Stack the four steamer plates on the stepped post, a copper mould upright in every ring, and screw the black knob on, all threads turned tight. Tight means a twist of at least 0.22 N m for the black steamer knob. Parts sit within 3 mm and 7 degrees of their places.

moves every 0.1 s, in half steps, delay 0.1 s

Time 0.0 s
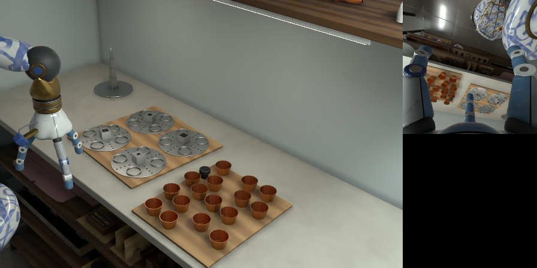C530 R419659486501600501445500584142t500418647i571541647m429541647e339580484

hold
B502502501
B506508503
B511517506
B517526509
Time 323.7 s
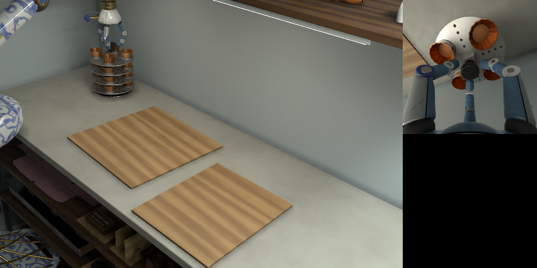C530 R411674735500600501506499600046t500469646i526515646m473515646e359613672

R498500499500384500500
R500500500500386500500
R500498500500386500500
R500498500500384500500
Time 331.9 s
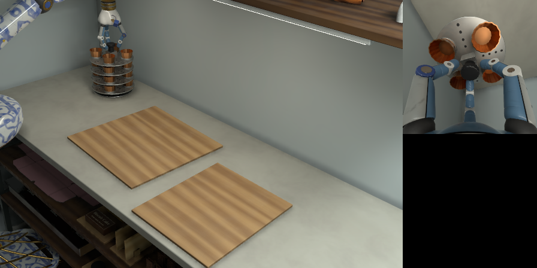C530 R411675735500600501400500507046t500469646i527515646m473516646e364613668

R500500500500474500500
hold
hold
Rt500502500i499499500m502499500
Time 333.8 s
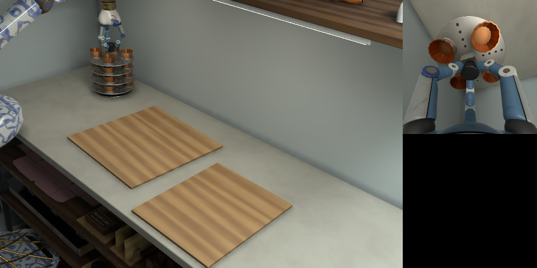C530 R411675735500600501402500518029t500478645i520511645m481512645e363614669

R500498500500616500500t500519491i474487485m525484485
R500498500500616500500t500519490m525484484
R500498500500616500500
R500498500500616500500
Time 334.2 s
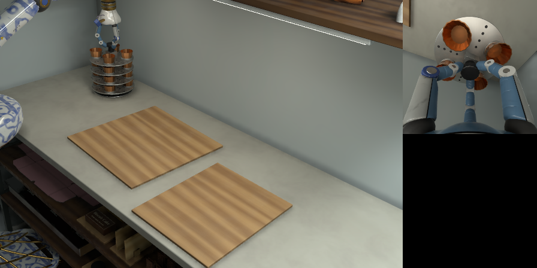C530 R411675735500600501447499585029t500478645i520510645m481512645e361613671

R500498500500614500500
R500498500500614500500
R500498500500616500500
R500498500500616500500i474489485
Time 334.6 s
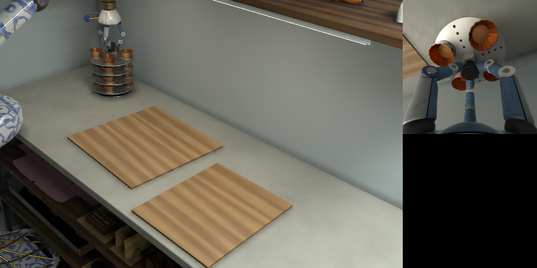C530 R411675735500600501527499596029t500478645i520510645m481512645e359613672

R500498500500616500500
R500498500500616500500
R500498500500616500500
R503498500500614500500
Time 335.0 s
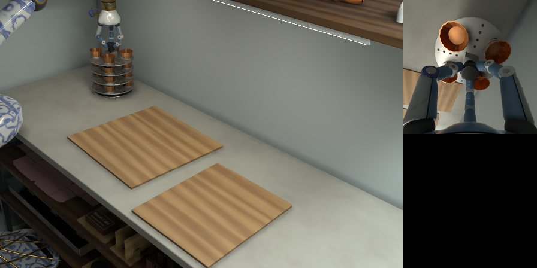C530 R411675735500600501590500544029t500478645i520511645m481511645e357613674

R503498500500614500500
R500498500500616500500
R500498500500616500500
R500498500500616500500
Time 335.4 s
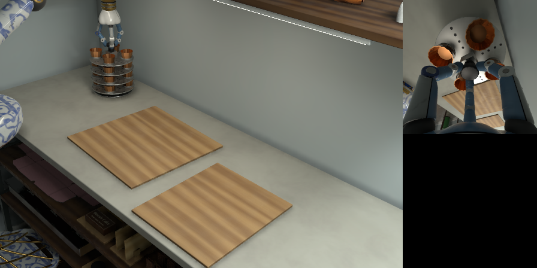C530 R411675735499600501593501464029t500478645i519511645m481511645e356614675

R501498498500616500500
R501498498500616500500
R501498498500614500500
R500498500500614500500
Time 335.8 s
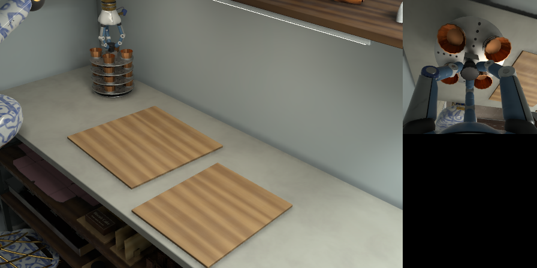C530 R411675735499600501545501411029t500478645i519511645m481511645e354614677

R500498500500608500500
R500498500500570500500
hold
Rt500517492i477490487m522485486
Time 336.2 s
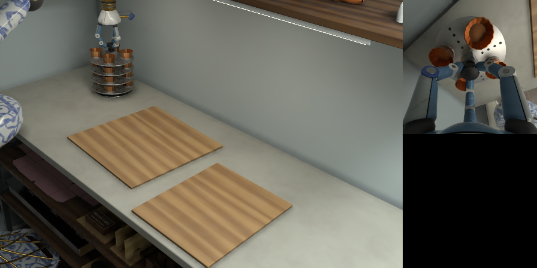C530 R411675735500600501467501406028t500478645i519511645m481511645e352614678

Rt500513495i482493491m517488491
hold
Ri482493491
Rt500507497i491496496m510494496
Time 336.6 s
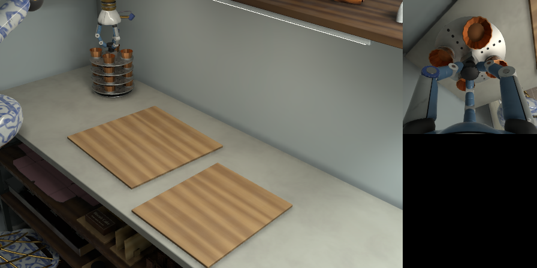C530 R411675735500600501465501406029t500477645i519511645m480511646e352614678

R500500500500498500500t500500499i500499500m501500500
R500500500498490499500t500499500i501500500m500501500
R500500500498480499500t500499500i501500500m499501500
R500500500500462500500t500498500i501501500m499501500
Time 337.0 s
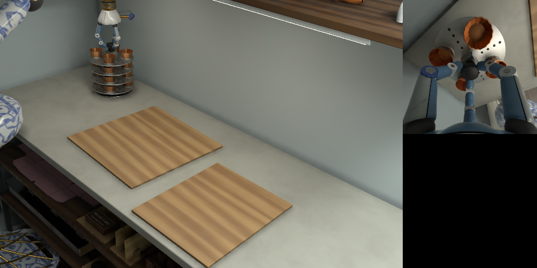C530 R411675735500600501468501405032t500476646i521512646m479512646e352615678

R501500498500440500500t500498500i502501500m498501500
R501500498500416500500t500497500i503501500m497502500
R500498500500398500500i503501500
R500498500500390500500t500497500i503502500m497502500
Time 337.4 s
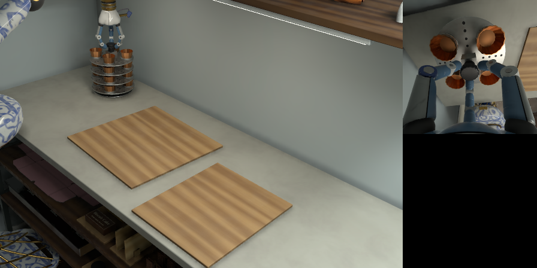C530 R411675735500600501518501402038t500473646i523513646m476513646e353614677

R500500500500384500500t500497501i503502501
R500500500500384500500
R500500500500382500500t500498501m499501500
R500500500499384502500t500499500
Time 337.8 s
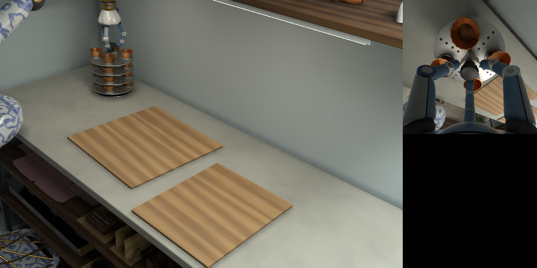C530 R411675735500600501584500446045t500470647i526515646m474515646e355613676

R500500500499384502500
R501500498500384500500
R498500499500384500500
R498498499500384500500
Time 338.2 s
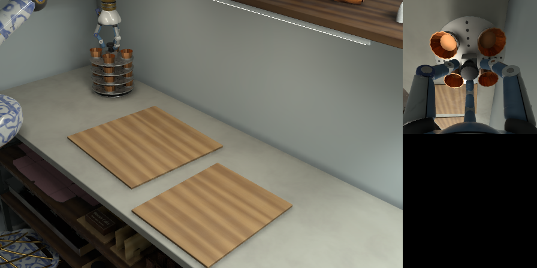C530 R411675735500600501599500517046t500469646i526515647m473515646e357613674

R500498500500382500500
R500498500500386500500
R500500500499384502500
R500500500499384502500
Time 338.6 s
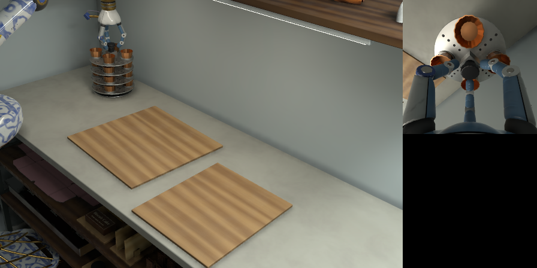C530 R411675735500600501545499589046t500469646i526515647m473515646e359612672

R500500500500386500500
R498500499500386500500
R500500500500384500500
R500500500500386500500
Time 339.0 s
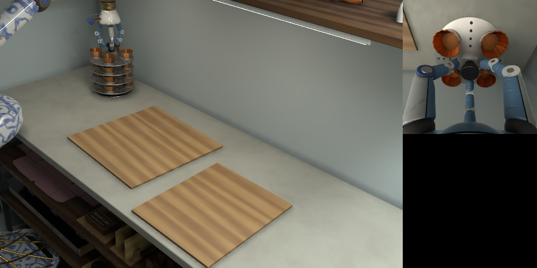C530 R411675735500600500464500593046t500469646i526515647m473515646e361613671

R500498500500384500500
R500498500500384500500
R500500500500382500500
R500500500500386500500
